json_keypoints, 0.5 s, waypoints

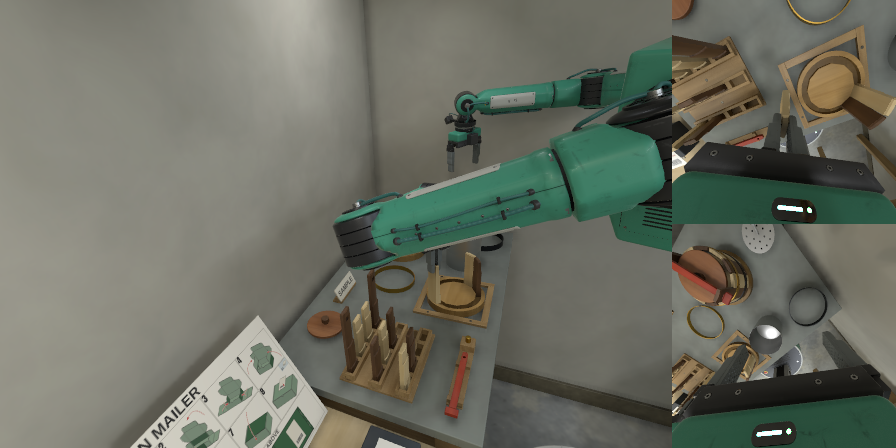R 662 -348 341, 0 -1 -100, -22 -97 1, 110. L 507 72 190, -1 0 -100, -24 -97 0, 10. Base. Camera 26 809 770, 69 -58 -44, -68 -72 -11
{"right": {"points": [662.2, -346.6, 461.0, 676.9, -284.4, 340.4, 647.8, -411.0, 341.6]}, "left": {"points": [508.1, 71.5, 309.5, 503.8, 57.1, 189.5, 510.8, 86.0, 189.5]}, "base": [0.0, 0.0, 0.000]}

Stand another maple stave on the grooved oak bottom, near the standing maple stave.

{"right": {"points": [661.5, -346.9, 461.4, 676.3, -284.6, 340.8, 647.2, -411.3, 341.9]}, "left": {"points": [547.5, -55.6, 293.3, 552.4, -63.8, 173.3, 541.1, -47.3, 173.4]}, "base": [-0.1, -0.1, -0.001]}
